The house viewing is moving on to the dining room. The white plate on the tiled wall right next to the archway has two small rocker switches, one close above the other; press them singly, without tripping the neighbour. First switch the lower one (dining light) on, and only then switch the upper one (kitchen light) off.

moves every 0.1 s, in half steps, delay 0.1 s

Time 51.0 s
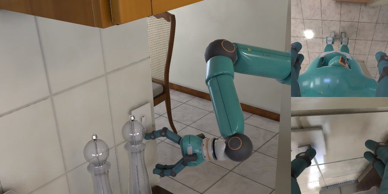C524 R498640480409521535520598493087t500449645i512553647m488553647e552588522 L620594462500600499431500572126t500575645i512426647m488426647e675554415

hold
hold
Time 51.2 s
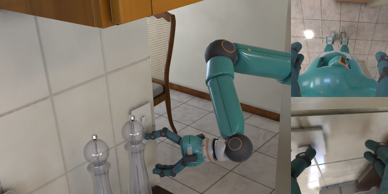C524 R498640480409520535519598493087t500448645i512553647m488553647e552588522 L620594462500600499431500572126t500575645i512426647m488426647e675554415

R495502505t500495500
R505498495
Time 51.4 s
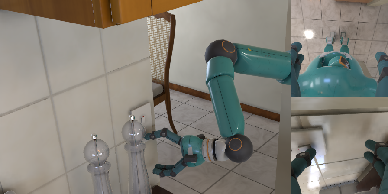C524 R498641480409520536519598493088t500448646i512553647m488553647e552588521 L620595462500600499431500572126t500575645i512426647m488426647e675554415

R518490481t500495500e510490479
R530478471
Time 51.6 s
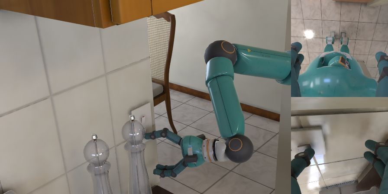C524 R499640478409522536520598492092t500444646i512553647m488553647e553587520 L620595463500600499431501572126t500575645i512426647m488426647e675554415

R525460474t500501500
R510446488t500503500
